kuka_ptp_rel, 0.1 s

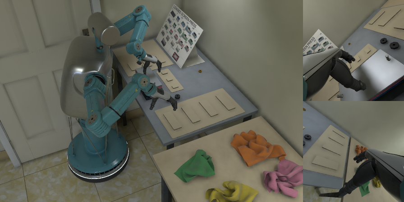R joints 140 84 -92 123 87 -86 39, 474 -370 194, 0 0 -100, 100 0 0, 96, tips 15 -12 123, 21 106 124, 4 106 125. L joints 135 13 -97 126 85 -98 131, 431 40 113, 0 0 -100, -93 -36 0, 81, tips 15 0 124, 23 -94 127, 6 -98 125. Torso joints 156. Base. Camera 402 -1535 1318, 1 73 -68, 100 -3 -2

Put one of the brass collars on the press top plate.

R: PTP_REL {A1 -0.07, A2 -0.01, A3 -0.06, A4 0.01, A5 -0.06, A6 0.07, A7 0.02}
L: PTP_REL {A1 -0.65, A2 1.85, A3 -1.42, A4 -2.38, A5 -1.97, A6 1.45, A7 -3.94}
L: GRIP(63.8)
L: SET_thumb({thumb_x 0.0, thumb_y -4.7, thumb_z -0.1})
L: SET_index({index_x -0.4, index_y 3.3, index_z -0.2})
L: SET_middle({middle_x 0.0, middle_y 4.8, middle_z 0.0})
